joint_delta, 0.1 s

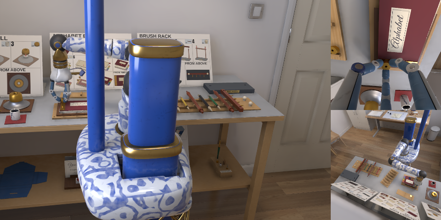R joints 14 88 94 97 -89 94 -71, 473 269 853, 2 -1 -100, -90 43 -2, 16, tips 0 -15 146, 14 9 146, -14 8 146. Torso joints 508. Base. Camera -1033 200 1476, 88 -24 -41, -23 -97 6

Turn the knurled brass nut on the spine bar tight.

R503494502502508498774485t500513494i483491490m515491491 T496 B500500500
